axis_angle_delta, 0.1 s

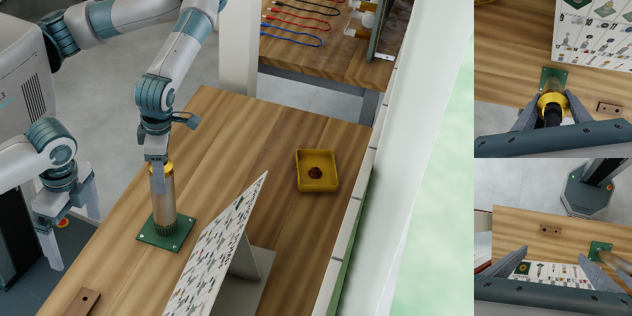R 503 -262 268, 0 0 -100, -12 99 0, 128. L 521 22 193, 0 0 -100, 44 -90 0, 59. Base. Camera 1119 -796 1221, -32 65 -69, 89 46 2

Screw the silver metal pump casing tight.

right position: 0.0 0.0 0.0; gripper: 12.8
left position: 0.0 0.0 0.0; rotation: 0.01 0.01 -1.00 3.3; gripper: 4.9
base: 0.0 0.0 0.0
